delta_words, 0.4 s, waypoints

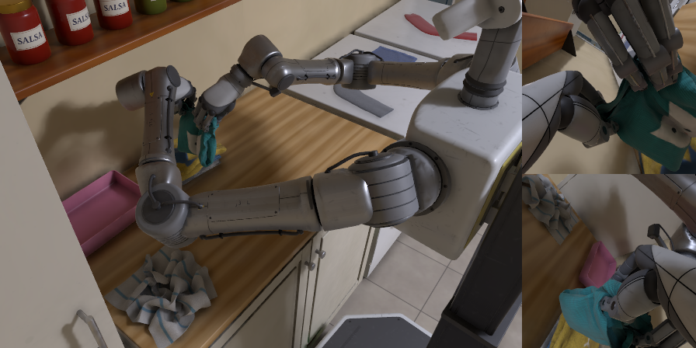R -139 690 966, -36 91 22, -69 -10 -72, 3, tips 18 45 133, 20 64 135, 7 63 135, -11 58 132. L -218 691 1040, -8 89 45, -66 29 -69, 0, tips 18 -48 132, 20 -65 136, 7 -63 135, -11 -56 132. Base. Camera 915, 0 67 75, 100 0 0

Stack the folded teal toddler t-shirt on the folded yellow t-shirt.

R left 26 down 1 tipleft 1 close 3t504533483i502478490m499488494r500500500 L left 26 down 1 tipaway 0 close 1t504470484i501525489m499511495r500500500 B500500500
